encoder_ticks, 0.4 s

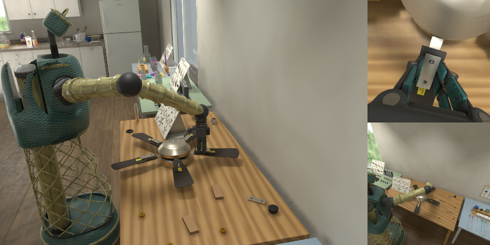R joints 120 60 31 89 -72 -59 -131, 737 -577 850, 0 0 -100, 54 84 0, 31. Torso joints 662. Base. Camera 1 -2060 1708, 36 85 -39, 91 -40 -4
3411,2727,2400,3059,1225,1380,561,31,662,0,0,2048

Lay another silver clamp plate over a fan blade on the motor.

3411,2726,2400,3060,1225,1379,562,45,662,0,0,2048
